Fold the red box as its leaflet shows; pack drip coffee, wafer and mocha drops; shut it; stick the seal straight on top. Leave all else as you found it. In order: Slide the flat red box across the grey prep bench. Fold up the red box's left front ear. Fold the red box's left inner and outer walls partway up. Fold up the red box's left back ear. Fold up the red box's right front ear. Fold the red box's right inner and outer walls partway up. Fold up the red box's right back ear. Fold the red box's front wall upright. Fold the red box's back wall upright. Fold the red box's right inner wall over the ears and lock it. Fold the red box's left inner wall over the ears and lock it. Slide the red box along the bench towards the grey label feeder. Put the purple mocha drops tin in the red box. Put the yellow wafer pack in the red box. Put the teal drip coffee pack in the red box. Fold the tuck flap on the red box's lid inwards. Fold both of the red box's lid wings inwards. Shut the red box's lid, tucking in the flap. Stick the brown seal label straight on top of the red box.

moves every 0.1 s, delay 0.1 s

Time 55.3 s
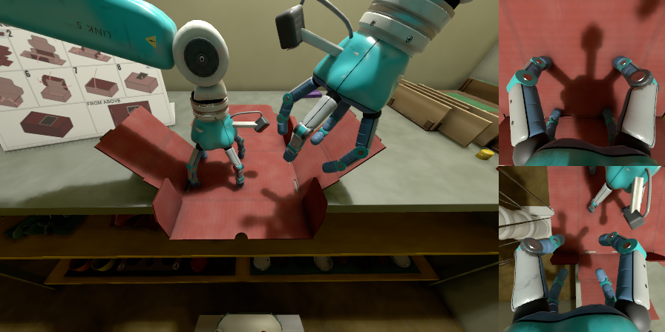C543 R520535296471595509567514573069t500459623i541500623m500541623r459500623e608480289 L485563317501600500572500430112t500563623i562500623m500437623r438500623e420484295 E500543

R483518466515502490500
R483519466516502491500
R486519472513502493500 Lr504500502
R491521483508501496500
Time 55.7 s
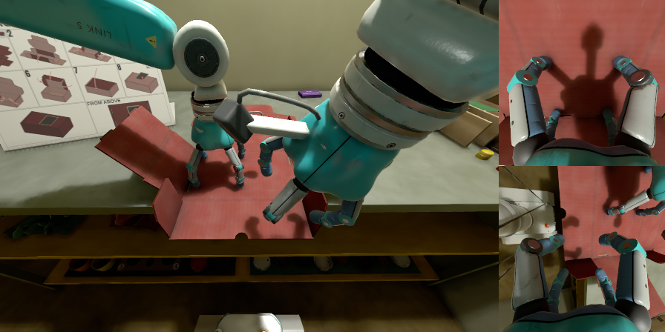C543 R513544282484594531569488571069t500459623i541500623m500541623r459500623e588488294 L485563317501600500572500430112t500563623i563500623m500437623r438500623e420484295 E500543

R496525493 Li499500501
R499527498501500499500
R500520500 Li500500501
R499509500
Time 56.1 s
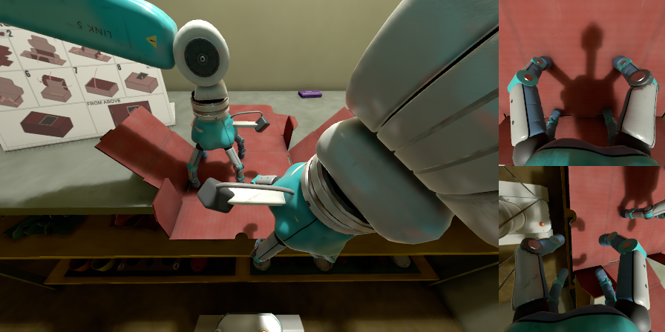C543 R512554280486593534569484570069t500459623i541500623m500541623r459500623e585495292 L485562317501600500572500430112t500563623i562500623m500437623r438500623e420484295 E500543

hold
Lr503500501
hold
Li501500500
hold
R500499502
hold
